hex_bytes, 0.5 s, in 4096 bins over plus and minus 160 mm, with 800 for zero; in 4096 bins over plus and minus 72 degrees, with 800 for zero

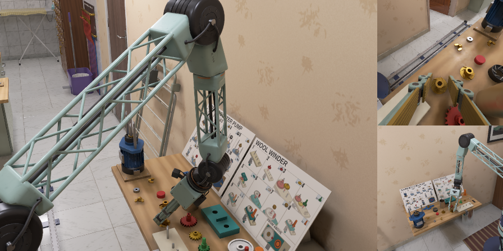R -89 874 1167, -51 80 31, 53 0 85, 46. Base. Camera 913, 0 40 92, 100 0 0

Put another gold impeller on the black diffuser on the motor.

8037FE7FC7FD7FE7FCE4A800800800
